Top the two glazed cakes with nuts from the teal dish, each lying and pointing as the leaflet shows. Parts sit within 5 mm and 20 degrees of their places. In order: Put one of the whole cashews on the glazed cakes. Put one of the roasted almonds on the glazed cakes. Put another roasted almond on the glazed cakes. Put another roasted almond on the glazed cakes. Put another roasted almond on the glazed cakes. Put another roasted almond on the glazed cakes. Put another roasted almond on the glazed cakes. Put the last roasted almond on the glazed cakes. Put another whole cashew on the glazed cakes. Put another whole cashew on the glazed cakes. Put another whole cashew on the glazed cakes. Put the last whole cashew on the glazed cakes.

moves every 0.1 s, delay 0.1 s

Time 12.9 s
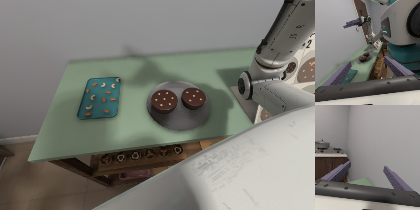C553 R491502332411507545544496590128e572567319 L432552252582518554552515416128e406587165

hold
B500500496
B501500485
B502500471
R501500501 B503500458
L501500501 B504500446
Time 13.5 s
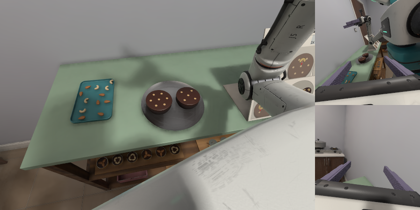C553 R491502332411507545544496589128e572567319 L432552252582517554552515416128e406587165

R501500500 B504500438
B504500432
B505499429
B505499430
B504500434
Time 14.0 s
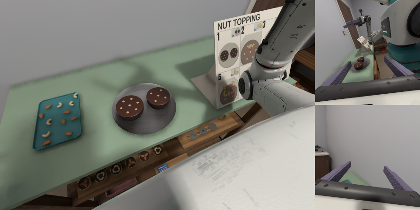C553 R491501332411507545544496589128e573567319 L432552253582517554552515416128e406587165

B504500440
B503500450
B502500461
B502500474
L499500499 B501500488
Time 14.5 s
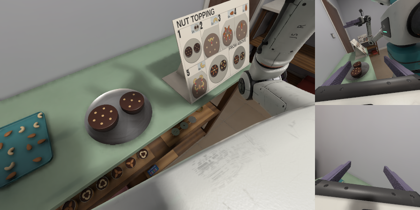C553 R491502332411507545544497590128e572567319 L432552253582518554552515416128e406587165

R498500500
hold
R500500500
hold
hold
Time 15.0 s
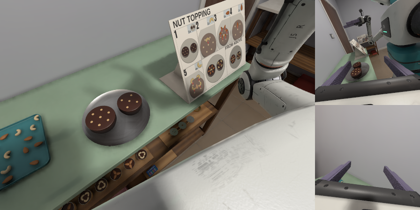C553 R491502332411507545544496590128e572567319 L432552253582518554552515416128e406587165

hold
L493502504500499501500
L485505508500499502500
L475508513500499503500
L466511518499498505500
L460513522498497506500
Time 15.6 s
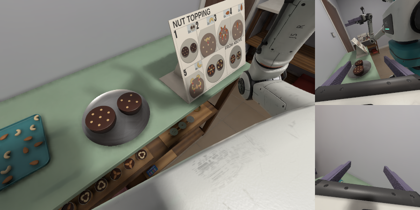C553 R491502332411507545544496590128e572567319 L425554256581520555553516417128e402586167

L457514523497497506500
L455514522496497507500
L455514522495497507500
L454513520494497507500
L453513518492497507500
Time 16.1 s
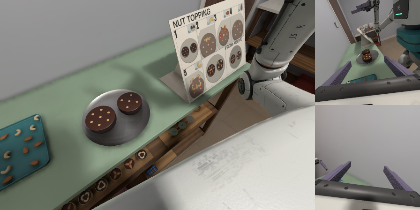C553 R491502332411507545545496589128e572567319 L401562268576532556554517418128e389575176

L452511515490497507500
L451509511488498506500
L452505504487498505500e482468527
L457502498487498504500e487471525
L472500496491498503500e492481518
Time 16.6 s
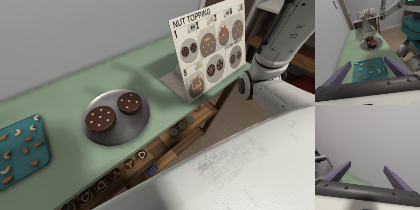C553 R491502332411507545545496589128e572567319 L375567274570551550555506417128e376558189

L488499498495499502500e497490507
L496500499
hold
L500500500
hold
hold
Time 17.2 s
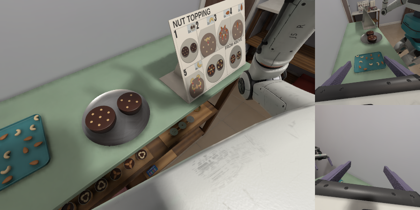C553 R491501332411507545544496590128e572567319 L367567273568557546556500417128e374552195

L505495503499500501460e499495497
L512491506499500502460e498492494
L523495511497502505460e499495497
L532504516494503508460e500500502
L533520517493503511460e501505503
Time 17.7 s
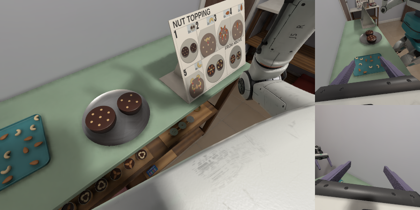C553 R491502332411507545544496590128e572567319 L374565277565563542554500416088e374550193

L528535514494503511460
L519545509494503510460
L511548505494503510460
L506542503495503509500
L502534502496502508460
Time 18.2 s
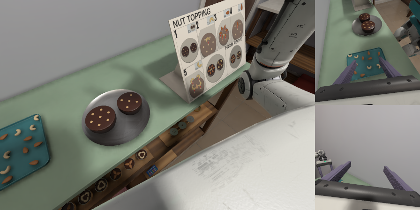C553 R491501332411507545544496590128e572567319 L386586283553580530549500413076e375554195

L501525501497501506469
L501518500498501503500
L500511499
L500507500500500501500
L500504500
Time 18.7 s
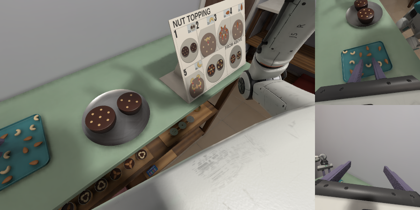C553 R491501332411507545544496590128e572567319 L387597283547584525547500412034e376557196

L500502500
hold
hold
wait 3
L500506500500497500500
L499512499500494500500
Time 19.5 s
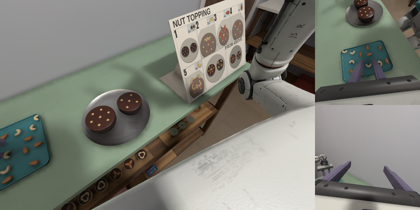C553 R491501332411507545544496590128e572567319 L387599283547585526548500412034e376558195

L499514499500495500500
L499513500500497500500
L500510500
L500507500
L500505500
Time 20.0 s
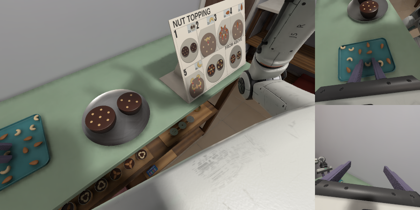C553 R491501332411507545544497590128e572567319 L386605283545585528554500416034e376559192

L500504500
hold
hold
L500501500
L500499500
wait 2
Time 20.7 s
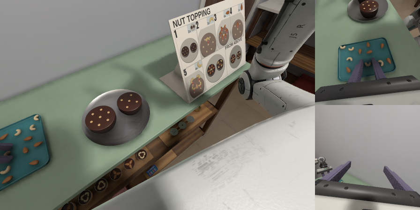C553 R491501332411507545544496590128e572567319 L386605283545585528554500416034e376559192

L500499500500500500497
L500499500500500500496
hold
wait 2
L500500500500500500497
hold
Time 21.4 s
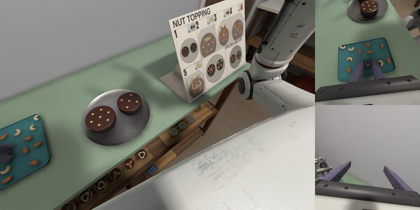C553 R491501332411507545544496590128e572567319 L386605283545585528554500416030e376559192

L500500500500500500497
hold
L500500500500500500497
hold
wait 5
L500492500
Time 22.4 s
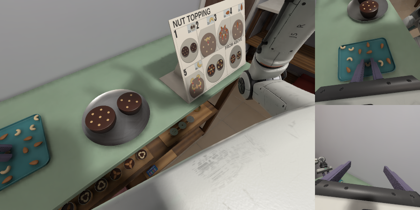C553 R491501332411507545544496590128e572567319 L386605283545585528554500416023e376559192

L502482501500502500500
L510472505500509500500
L519467510500517500500
L529472515500522501500
L537479520499526501500e504494551
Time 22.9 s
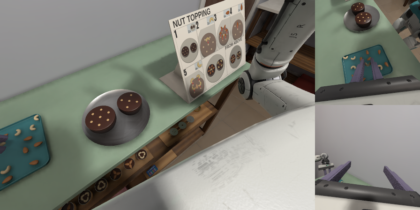C553 R491501332411507545544496589128e572567319 L391594285548585522541500409023e376558200

L541486522499528501500e505485552
L541490523500527501500e507479549
L541494523500527500500e511477548
L542496523500527500500e516476549
L542497523501526499500e521476550
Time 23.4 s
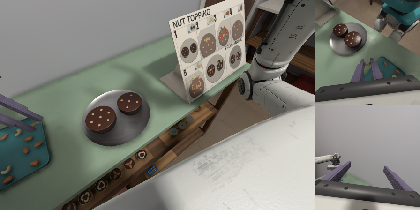C553 R491502332411507545545496589128e572567319 L415586298551585492485499401023e380549229

L542498523501526499500e527475549
L540500523500526499500e535474549
L538501522500525499500e541475546
L532502520501521500500
L525503516501516500500
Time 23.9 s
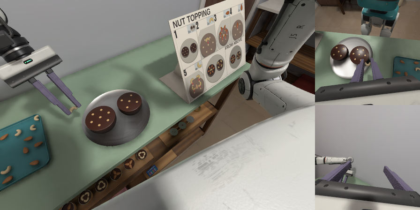C553 R491502332411507545545497589128e572567319 L437586311542585467439500421023e397535256

L519504512501510500500
L514505509501505500500
L509505505501502500500
L505505503
hold
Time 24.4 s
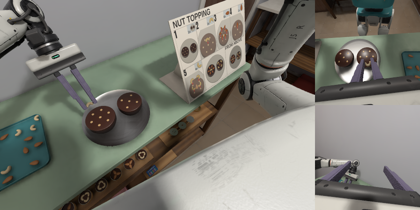C553 R491502332411507545544496589128e572567319 L446588316537585462428500430023e412534267

hold
L500501500
hold
hold
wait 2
L504501496499501500500
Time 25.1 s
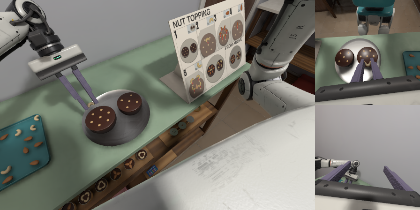C553 R491502332411507545544496590128e573567319 L446589316537585463429501430023e412535267

L509503491
L512504488
L512504487
L511504489500500500500
L509505491
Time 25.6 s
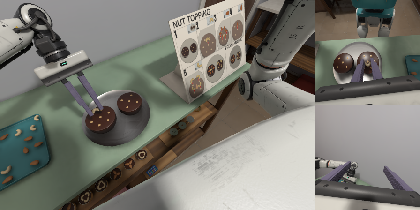C553 R491502332411507545544496590128e573567319 L451591311537585462428500431023e408537264

L506509494
L502512498
L500510500
L500506500
L500504500
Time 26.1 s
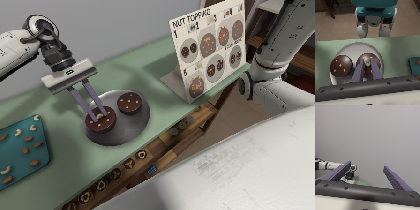C553 R491502332411507545544497590128e573567319 L453596309537585462428500431023e406540263

L500502500500500500504
hold
hold
hold
hold
hold
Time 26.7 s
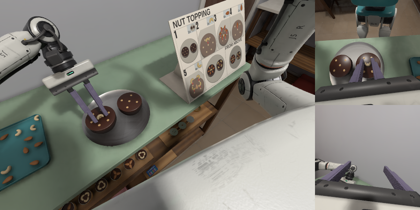C553 R491502332411507545544496590128e573567319 L453596309537585462428500430027e407540263

hold
hold
L497493499500499500497
L493487498499495499500
L485487497498488498500
L476490496498482496500
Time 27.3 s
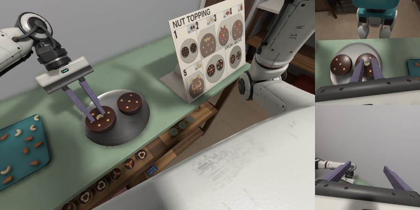C553 R491502332411507545544496590128e572567319 L451593308540584463432500426027e405539262

L471494494497478495500
L469498493497476495500
L468500493497475495500
L468501494498475494500
L468502494498475494500e474505457
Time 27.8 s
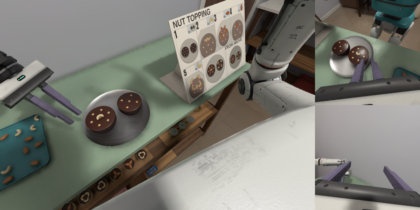C553 R491502332411507544544497590128e573567319 L434591305560578482471500404024e387542245

L467502493499475494500e476503455
L467502493500475494500
L467502493500475494500
L467503494501476493500
L467503494502476493500
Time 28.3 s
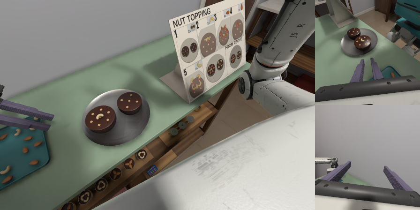C553 R491501332411507544544496590128e572567319 L416592301570570514520500402024e375544219

L469503493502477494500
L471503494502479495500
L476504495502482496500
L480505496502486497500
L484506496502491498500
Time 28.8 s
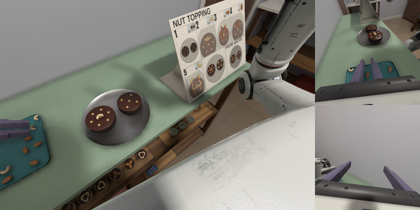C553 R491501332411507544544496590128e572567319 L400594298565562544556500417024e372545196

L488506497501495498500
L492506498500497499500
L496505500
L499503500
L500501500500500500500
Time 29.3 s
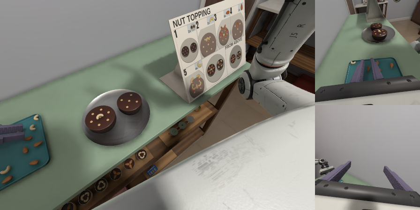C553 R491501332411507545544496590128e572567319 L395596297562560550563500422024e373545191

hold
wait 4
L500506500
L501513500
L501515500500501500500
L500514500
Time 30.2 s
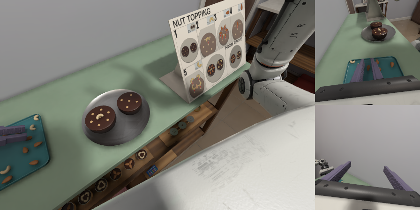C553 R491501332411507545544496590128e572567319 L395599297562560550563500422024e373546192

L500511499
L499506500
L499503500
hold
hold
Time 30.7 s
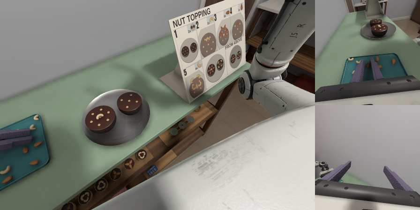C553 R491501332411507545544496590128e572567319 L395604297563560549562500421024e373547193

L500500500500500500497
L500500500500500500496
hold
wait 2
L500500500500500500497
hold
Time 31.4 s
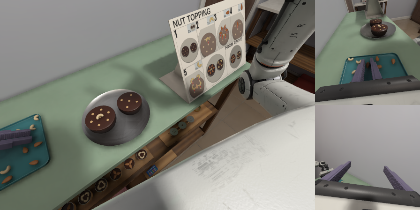C553 R491501332411507545544496590128e572567319 L395604297563560549562500421020e373547193

L500500500500500500497
hold
L500500500500500500497
hold
hold
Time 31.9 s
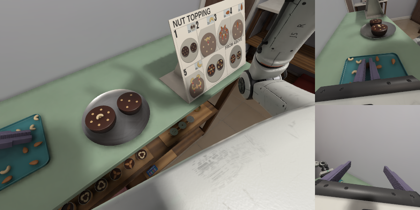C553 R491501332411507545544496590128e572567319 L395604297563560549562500421014e373547193

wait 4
L500491500
L501481501500502500500
L506474503500507500500e498492511
L513472506500513500500
L521475509500517500500
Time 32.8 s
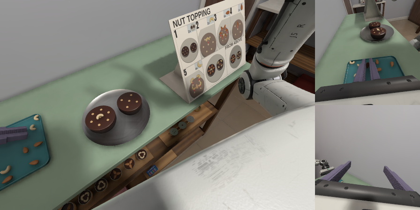C553 R491501332411507545544496590128e572567319 L396597297565560546558500419013e373545195

L527481512500519501500
L531487515500519501500
L532492515500519500500
L532495515500519500500
L532496515500518500500
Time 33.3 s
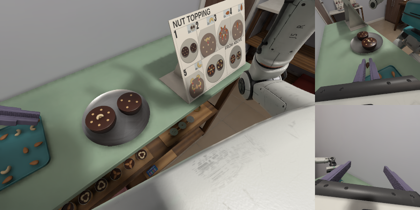C553 R491502332411507545545496589128e572567319 L411588304577561521526500403013e375546216

L533497515500517499500
L531498514500517499500
L526500512500515500500
L521500510500512500500
L517501508500508500500
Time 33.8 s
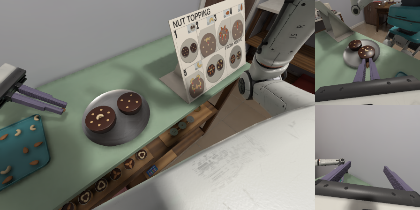C553 R491502332411507545545496589128e572567319 L428586312580560494493500400013e386546241

L514502507500505500500
L509503505500503500500
L505504503
L502503501
hold
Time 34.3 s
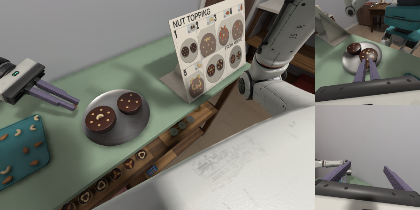C553 R491502332411507545544496589128e572567319 L435588315579559486483500401013e393546250

L500501501
hold
hold
hold
hold
L505501499
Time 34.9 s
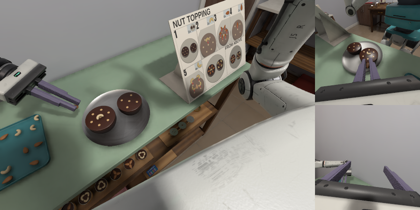C553 R491502332411507545544496590128e572567319 L435588315579560487483500401013e393546250

L510502498
L514502497
L517502497
L517503496
L516504497500499500500
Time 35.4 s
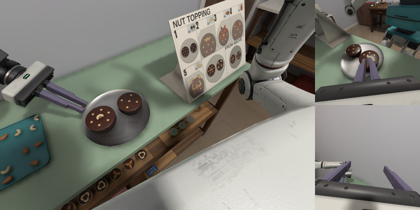C553 R491502332411507545544496590128e572567319 L442589314579560487483500401013e392548248

L514504497
L511505498e498500497
L507508499
L503510500
L501510499
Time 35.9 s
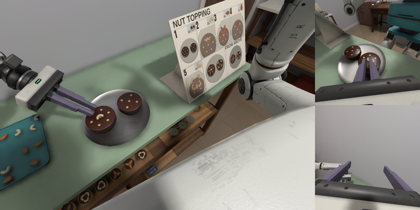C553 R491502332411507545544497590128e572567319 L448593313579560487484500401013e391549246

L500507500
L500504500
L500502500500500500504
hold
hold
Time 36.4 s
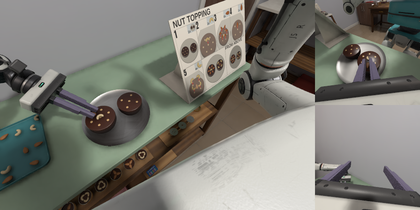C553 R491502332411507545544496590128e572567319 L448595313579559487484500401013e391551247

hold
hold
hold
L498494498500499500500
L494487494500498500500
L484486485500494501500
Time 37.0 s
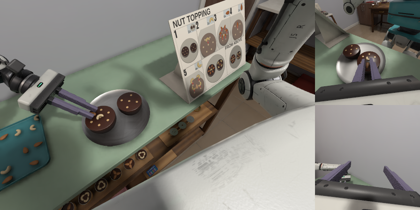C553 R491502332411507545544497590128e573567319 L447594312579560488485500401017e390551246

L474491475500490501500
L468497469500488500500
L466501467500488500500
L465503466500487500500
L465503466500487499500
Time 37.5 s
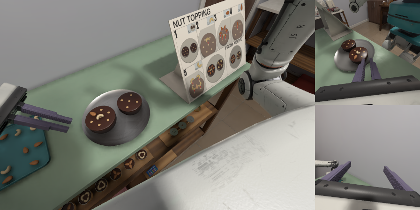C553 R491502332411507544544497590128e573567319 L432591297579561505506500400017e377549222

L467504467500488499500
L469505470500489499500
L474506475499491499500
L479506480499493500500
L485506486500495500500
